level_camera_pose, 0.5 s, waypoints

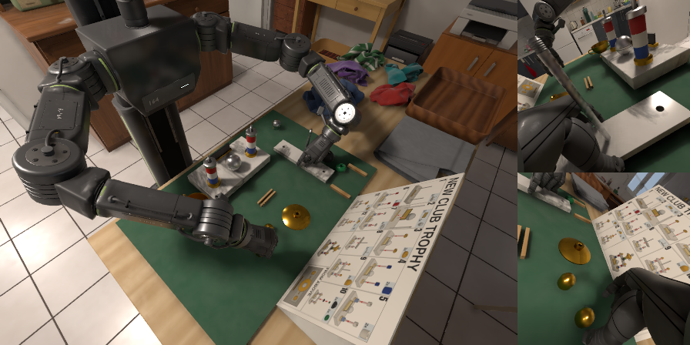R 23 597 222, 0 100 0, 100 0 6, 34, tips 13 7 105, 13 71 106, 5 37 62, -8 33 55, -18 33 50. L 177 627 544, -23 96 19, 63 0 78, 33, tips 12 -8 104, 14 -70 105, 5 -37 54, -8 -34 48, -18 -35 44. Base. Camera 657, 2 79 61, 100 -3 0
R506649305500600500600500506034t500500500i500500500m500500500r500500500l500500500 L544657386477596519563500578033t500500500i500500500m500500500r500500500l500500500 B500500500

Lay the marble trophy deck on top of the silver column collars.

R506649306500600500600500506034t500499500m500501500 L535621380471596503509500600018t504469493i503532492m500500499r500499499l500500499
